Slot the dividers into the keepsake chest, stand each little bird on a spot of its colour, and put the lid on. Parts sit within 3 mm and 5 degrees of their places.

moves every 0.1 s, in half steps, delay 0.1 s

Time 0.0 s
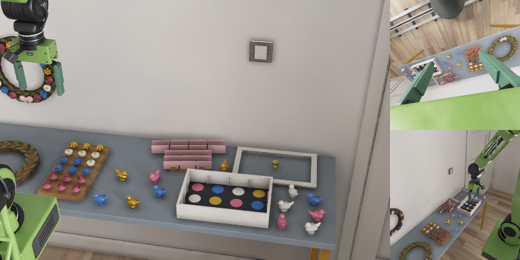C534 R392692579500600500404500527104e372539509

hold
B500502496
B500507487
B500515473
B500523460
B499529448
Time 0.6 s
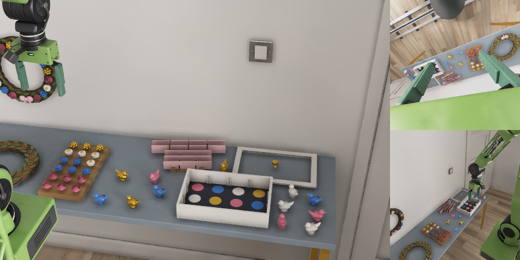C534 R394692578500600500406500534104e368539510

B497533439
B496537432
B494539428
B492539425
B490537425
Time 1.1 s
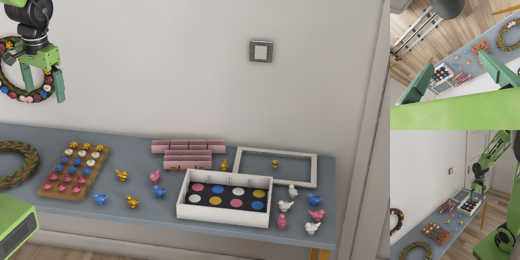C534 R397692571500600500418500557104e355539511

B488534428
B488530435
B488525443
B489520452
B492515463
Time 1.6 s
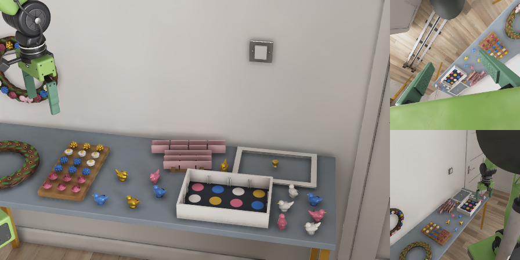C534 R398692559500600500434500575104e343539510

B495509476
hold
hold
hold
hold
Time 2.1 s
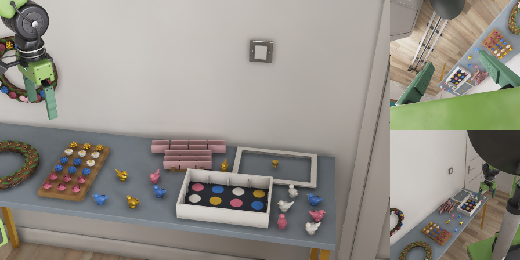C534 R398692556500600500437500578104e341539510

hold
hold
hold
R508508512500502500460
R518516528500506500460
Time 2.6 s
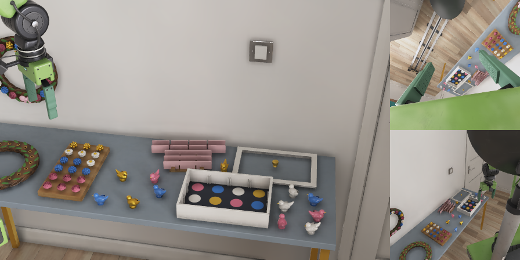C534 R398692557500600500437500578100e342539511

R535530551500512500460
R545540569500516500460
R553546579500518500460
R554548583500518500464
R554548581502518499500
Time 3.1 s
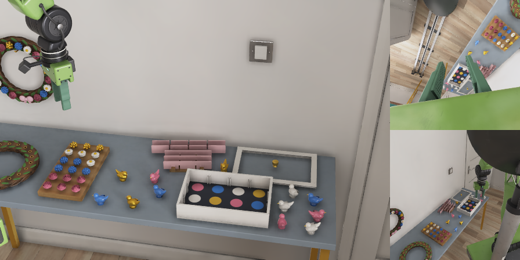C534 R410703575500600499449500586031e363544532

R554548583502520499500
R554548583500520500500
R554550583500518500500
R554550581502518499500
R554550581502518499500
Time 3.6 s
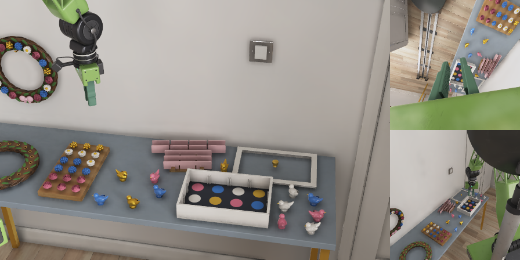C534 R426718600499600500467500594024e383554555

R553552579501516497500
R553554579501514497500
R553554579502514499500
R553556579502514499500
R552560577500512500500
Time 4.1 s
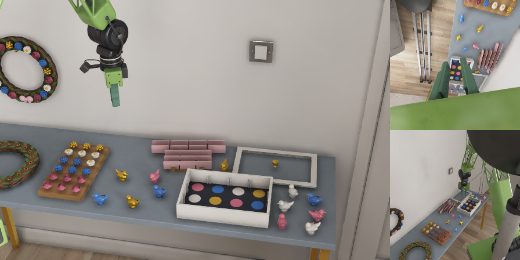C534 R438731620500600500479500598024e398569576

R550560576500512500500
R550560576502512499500
R549562574501510497500
R551564573501508497500
R549564574502508499500
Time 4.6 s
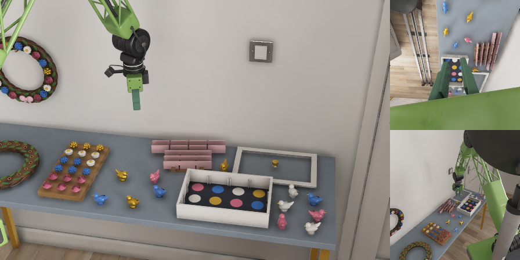C534 R452748641500600499489501599024e411587594

R548566570502508499500
R548568570500506500500
R548570570500504500500
R548570570502504499500
R547570568501504497500
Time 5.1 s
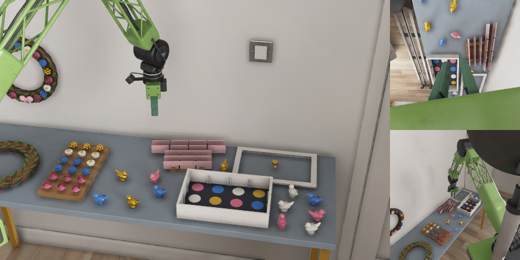C534 R464767660499600499495501600024e422609610

R547570568501504497500
R547572568502504499500
R547570568502504499500
R547572568502504499500
R545572569502504499500
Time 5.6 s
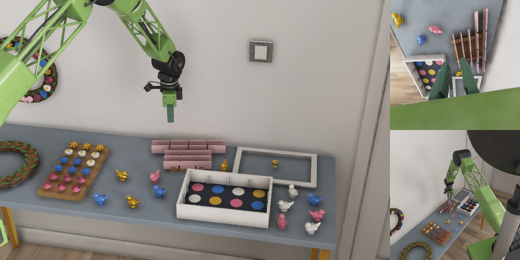C534 R477786679500600500499500600024e431633622

R547572568500504500500
R545572567499504498500
R537572557
R528570545502502499500
R520566533
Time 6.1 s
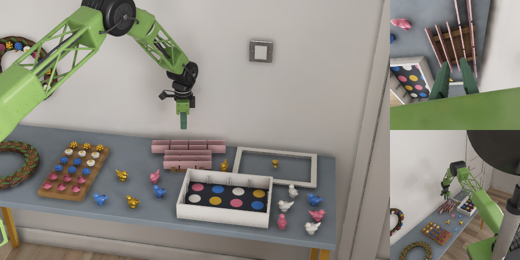C534 R487805695499600499502501600024e436661632

R512562523
R506550517
R503538509
R502520506
hold
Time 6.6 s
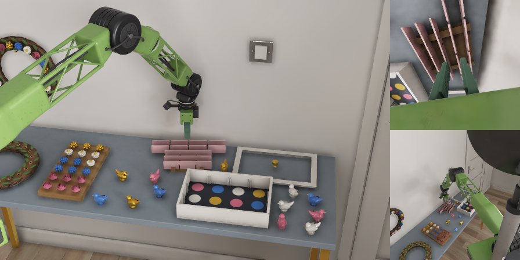C534 R489818700499600500502500600024e438673635

R500500500
hold
hold
hold
R502512499
R503528501500502500500
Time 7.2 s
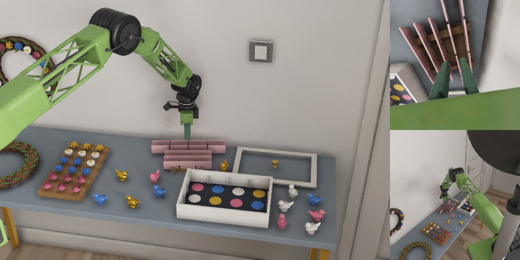C534 R489818700500600500502500600024e438674635

R501548504
R501558504502502499500
R501560502
R502550499
R500536500
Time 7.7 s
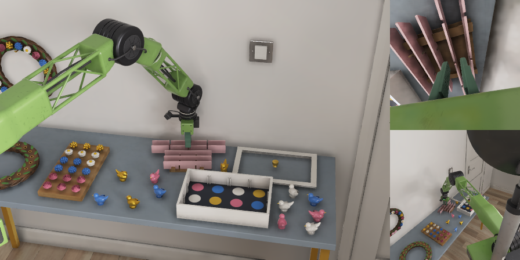C534 R489831700500600500504500600024e439686637

R500522500
R500510500
hold
hold
R499500498500500500476
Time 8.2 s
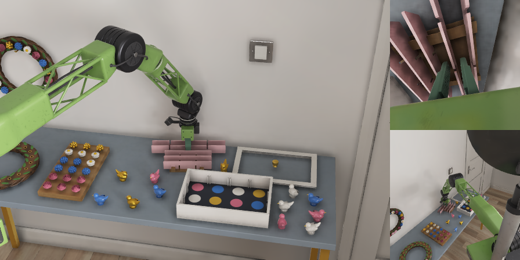C534 R489836700500600501503499600024e440689637

hold
R500500500
hold
hold
hold
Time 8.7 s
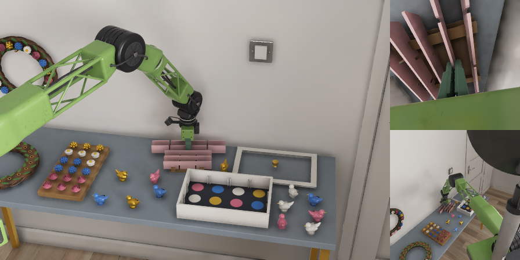C534 R489836700500600501503499600003e440689637

R500498500
R500488500
R500472500
R500452500
R500436500
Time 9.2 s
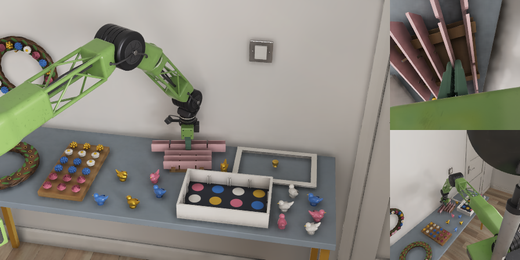C534 R489830700500600501503499600003e439684637

R504428492
R508434480
R518456454
R526480428
R530494411498500501500
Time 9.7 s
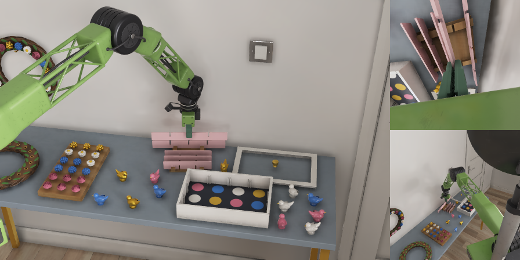C534 R492817693500600501503499600003e442668630

R535498405
R534500403
R535500401
R535498401
R535500401
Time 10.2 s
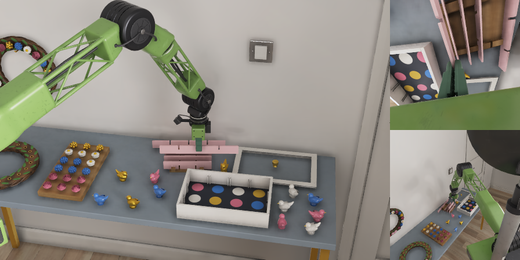C534 R502816667500600500503500600003e453660617

R536502403
R536500403
R534498403
R534500403
R535500401
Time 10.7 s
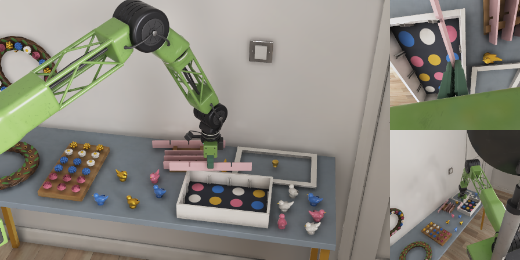C534 R512816641500600500503500600003e464655601

R536500403
R533500412
R527504425
R516512450
R509518476
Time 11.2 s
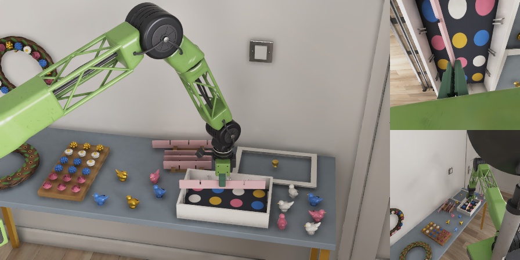C534 R521817616500600500504500600003e472653587

R502514493
hold
hold
hold
R501510504500498500500
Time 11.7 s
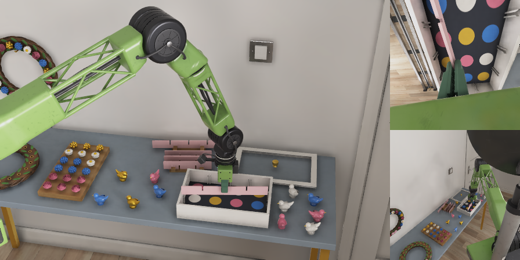C534 R521819616500600500503500600003e473655587

R504518505
R503522503500504500500
R501520502500508500500
R500514500500514500500
R500508500500518500500
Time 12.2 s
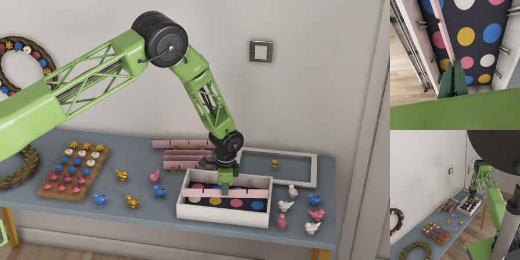C534 R522824616500600500507500600003e474659588

R500506500500516500500
R500510500500512500500
R500516500500508500500
R500520500
R500522500
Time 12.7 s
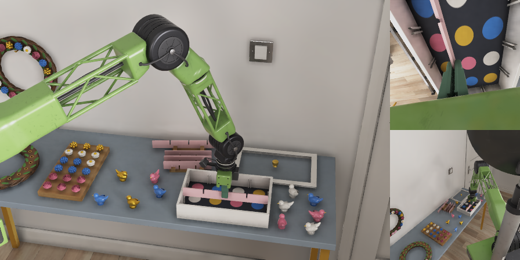C534 R522827616500600500519500598003e475662588

R500524500
R500524500
R500524500
R500524500
R500522500
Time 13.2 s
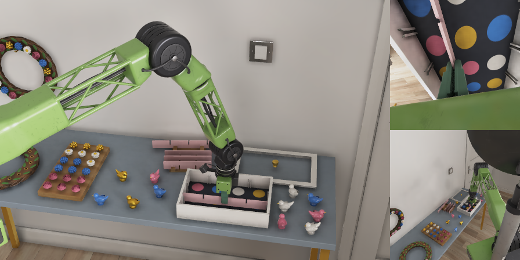C534 R522833616500600500518500598003e476668589

R500512500
hold
hold
R500502500
R500502500500500500512
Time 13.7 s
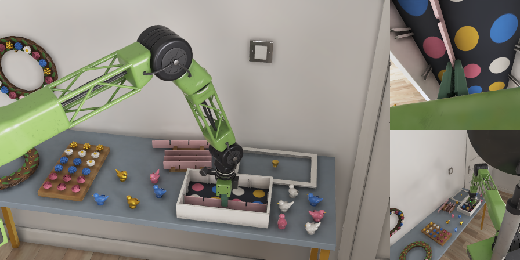C534 R522835616500600500518500598003e477669589

hold
hold
hold
R500496500
R500484500
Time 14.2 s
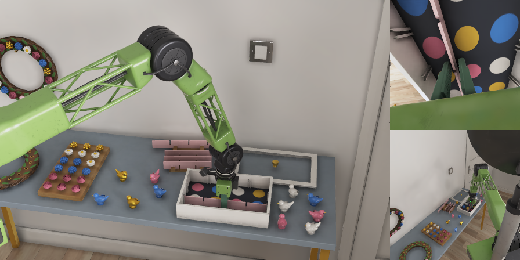C534 R522835616500600500518500598018e477669589

R500466500
R500440500
R499424504500500500506
R495434521500498500500
R485462541
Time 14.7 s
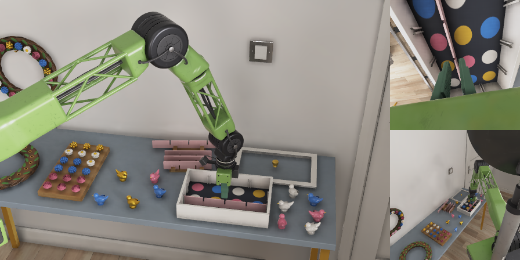C534 R521820618500600500518500598024e473657588

R477486567500498500500
R471494588500496500500
R467498600500494500500
R468502602
R467502600500496500500
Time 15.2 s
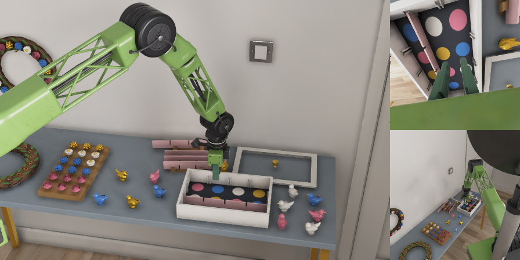C534 R513818641500600500515500599024e463658603

R467500600500494500500
R466500603
R465500601502496499500
R467500600500494500500
R467500600500494500500
